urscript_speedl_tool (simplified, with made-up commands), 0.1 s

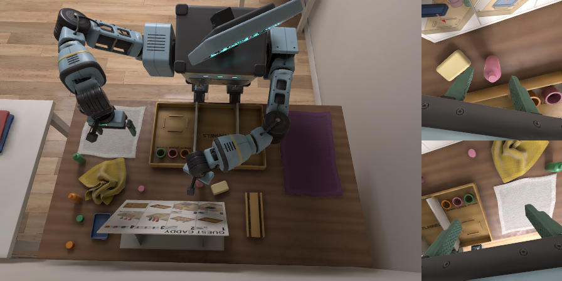R -326 864 401, 0 100 0, -100 0 5, 110. L -35 1070 284, 1 100 1, -86 0 51, 62. Base. Camera 1157, 1 92 39, 100 -1 0

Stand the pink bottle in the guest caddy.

right: speedl(in_tool([0.000, 0.000, 0.000, 0.00, 0.00, 0.00]), a=5)
right: rq_move(0)
left: speedl(in_tool([0.004, 0.005, 0.102, 0.00, 0.00, 0.00]), a=5)
left: rq_move(112)
set_base([0.000, 0.000, 0.00])
